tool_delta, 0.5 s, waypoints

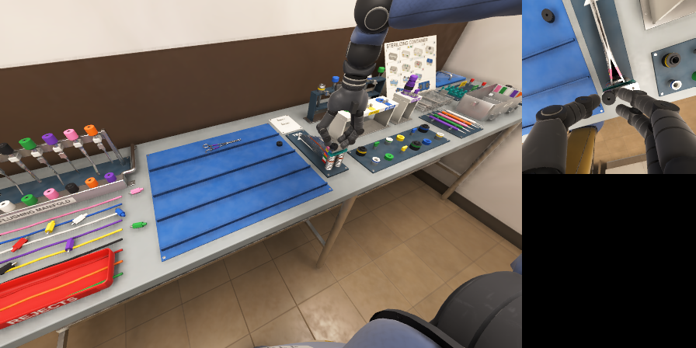R 246 405 572, 0 100 0, 100 0 8, 26, tips 0 -26 177, 15 24 178, -15 23 178. Base. Head -14 44. Camera 538, 0 70 71, 100 0 0

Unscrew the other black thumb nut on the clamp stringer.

R500500501500499609499t500501500i500500500m500500500 B500500500 E501500
